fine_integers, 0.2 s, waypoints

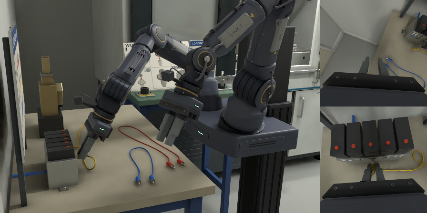R 631 161 904, 50 0 -87, 0 -100 0, 12. L 446 381 1011, 48 15 -87, 29 -96 0, 25. Base. Camera 753 1159 1344, -34 -90 -28, -94 35 1
63079,16139,90405,30322,-46,8121,1204,44599,38118,101141,-29282,-4348,-7861,2515,0,0,0

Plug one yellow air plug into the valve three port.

64001,16036,90424,30293,-55,8220,3,44611,38113,101140,-29280,-4345,-7853,2515,9,19,2
